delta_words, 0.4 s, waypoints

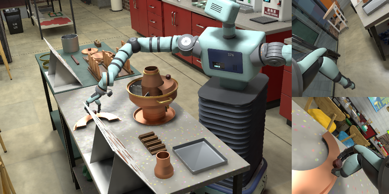R -348 899 1709, 0 100 1, -98 0 -18, 33, tips 13 17 104, 17 62 106, 3 62 105. L 647 832 1233, 0 100 0, 60 0 80, 81, tips 12 10 103, 18 -89 104, 4 -89 105. Base. Camera 1687, -3 44 90, 100 7 0

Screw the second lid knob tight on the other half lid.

R up 1 tipnear 1 ccw 28 close 14t500506500i500492500m500492500 L right 0t501500500i500500500 B500500500
